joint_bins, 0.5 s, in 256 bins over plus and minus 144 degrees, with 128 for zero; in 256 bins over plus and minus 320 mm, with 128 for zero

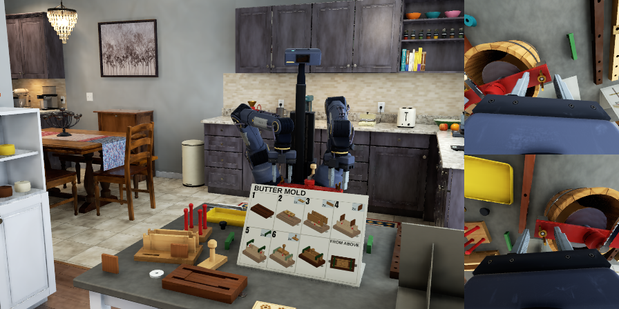R joints -12 49 33 64 -39 87 -141, 533 -7 239, 0 0 -100, -10 100 1, 51. L joints -27 42 -40 65 6 79 141, 568 220 239, 0 0 -100, 55 84 -1, 51. Torso joints 480. Base. Camera 2261 248 669, -95 -26 -18, -26 97 0

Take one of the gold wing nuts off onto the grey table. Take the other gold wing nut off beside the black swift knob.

123 126 119 128 134 126 182 118 134 125 140 129 120 127 76 118 128 128 128 128
